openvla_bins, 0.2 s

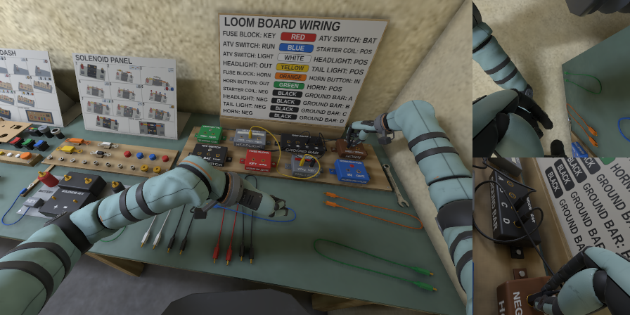R 420 -55 690, 4 64 76, -51 -64 57, 0, tips 13 31 104, 13 48 106, 6 38 53. L 86 98 440, 51 6 86, -79 -35 50, 9, tips 14 -24 90, 15 -55 91, 5 -37 61. Base. Head -3 43. Camera 543, 0 -67 -75

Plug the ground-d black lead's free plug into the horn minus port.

128 128 128 128 128 128 0 128 128 128 128 128 128 128 128 128 134 132 127 104 115 119 34 128 128 128 128 128 128 128 128 128 128 128 128 128 128
